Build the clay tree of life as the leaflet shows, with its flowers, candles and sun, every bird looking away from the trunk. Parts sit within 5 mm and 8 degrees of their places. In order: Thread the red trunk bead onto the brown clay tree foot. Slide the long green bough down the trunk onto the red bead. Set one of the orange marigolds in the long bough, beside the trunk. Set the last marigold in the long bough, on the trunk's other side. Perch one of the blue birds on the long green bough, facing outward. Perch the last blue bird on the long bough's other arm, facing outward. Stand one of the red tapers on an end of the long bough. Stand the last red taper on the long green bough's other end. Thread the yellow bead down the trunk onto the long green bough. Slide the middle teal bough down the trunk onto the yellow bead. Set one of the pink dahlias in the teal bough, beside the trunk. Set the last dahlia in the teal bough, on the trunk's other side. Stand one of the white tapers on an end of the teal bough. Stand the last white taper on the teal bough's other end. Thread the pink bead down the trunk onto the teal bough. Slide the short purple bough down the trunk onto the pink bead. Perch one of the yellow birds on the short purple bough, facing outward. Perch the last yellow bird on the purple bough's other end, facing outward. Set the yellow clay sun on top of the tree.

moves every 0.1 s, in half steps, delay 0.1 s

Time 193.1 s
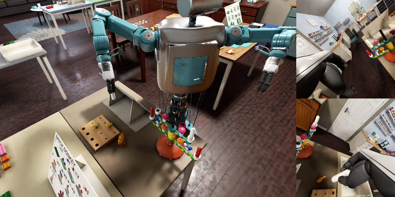C541 R455627412498600499527500404012t515531624i521558626m504560625e433572505 L629622401487597478550526583059t515490625i522416626m504416626e696596484

R576488495501436499500
R578492496501436499500
R578498496501436499500
R578502496503436497500
R578508496501438499500t503513496
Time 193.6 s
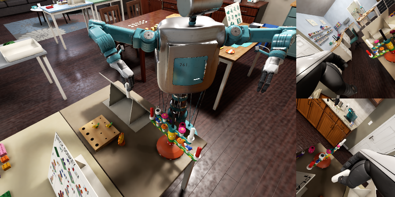C541 R473624411498600499572500430012t515531624i521558626m504560625e426582489 L629622401487597478550526583059t515490625i522416626m504416626e696596484

R579512498501438499500
R579518498501438499500
R576526498501438499500
R574536498501440499500
R568544498500442500500
